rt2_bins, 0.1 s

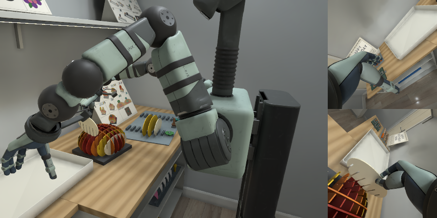R 654 -175 216, 14 0 -99, 37 93 5, 0, tips 14 35 104, 14 46 106, 5 38 53, -8 37 47. L 440 350 298, 0 0 -100, -100 0 0, 81, tips 13 10 103, 18 -89 104, 3 -89 105, -11 -90 102. Base. Camera 49 712 607, 24 -92 -31, -96 -27 4

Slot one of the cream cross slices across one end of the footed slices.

0 128 127 125 130 128 131 255 128 128 128 128 128 128 128 128 128 128 128 128 128 128 128 128 128 128 0 128 128 128 128 128 128 128 128 128 128 128 128 128 128 128
